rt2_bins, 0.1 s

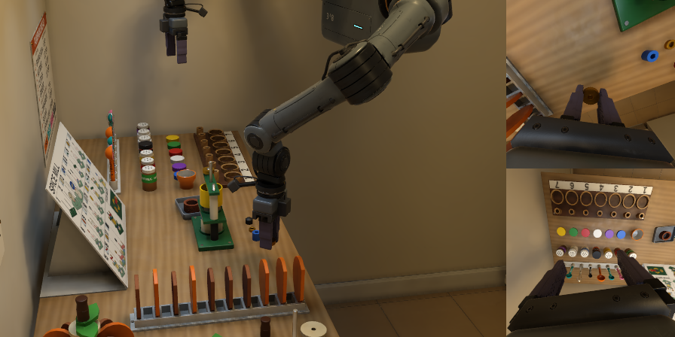R 361 -534 344, 0 0 -100, 0 100 0, 94. L 388 202 73, 0 0 -100, -76 -65 0, 28. Base. Camera 1014 1463 868, -38 -83 -40, -91 41 1

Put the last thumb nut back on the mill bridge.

0 128 128 128 128 128 128 0 130 125 146 128 127 142 255 128 128 128
